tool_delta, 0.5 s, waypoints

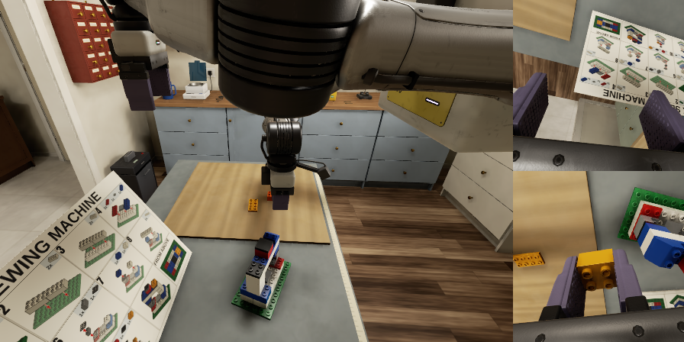R 59 385 512, 0 100 1, 0 1 -100, 31. L -191 107 461, 0 100 0, 3 0 -100, 94. Base. Camera 549, 0 50 87, 100 0 0

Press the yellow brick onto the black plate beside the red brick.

R455616467499500536469 L500500500 B500500500
